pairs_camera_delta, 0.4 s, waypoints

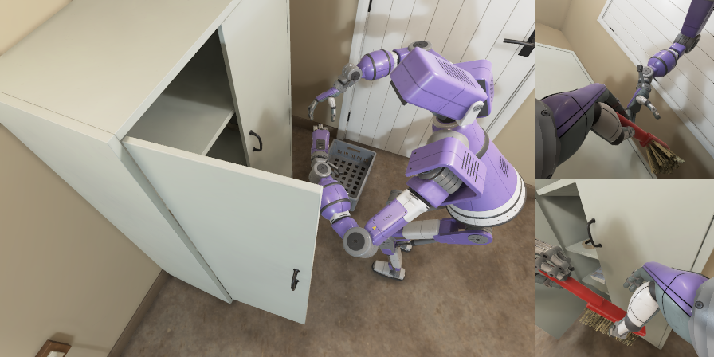R 241 -267 1476, -4 94 34, -99 -10 14, 76, tips 15 1 124, 21 92 125, 4 93 125, -12 93 122. L 221 -180 1371, 6 -34 94, -3 94 34, 15, tips 18 -33 124, 18 -64 126, 4 -62 125, -12 -57 122. Camera 1992, -7 -53 -84

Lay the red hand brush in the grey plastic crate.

R: position x=-5 y=+41 z=+11 rotation rx=-0.5 ry=-0.3 rz=-1.9 grip=-17 thumb thumb_x=+0 thumb_y=+9 thumb_z=+0 index index_x=+0 index_y=-11 index_z=+0 middle middle_x=+0 middle_y=-9 middle_z=+0 ring ring_x=+0 ring_y=-9 ring_z=+0 | L: position x=+0 y=+0 z=+0 rotation rx=+0.2 ry=+0.1 rz=-0.1 grip=-15 thumb thumb_x=+0 thumb_y=-34 thumb_z=-16 index index_x=+2 index_y=+29 index_z=-13 middle middle_x=+1 middle_y=+14 middle_z=-7 ring ring_x=+0 ring_y=-1 ring_z=+0
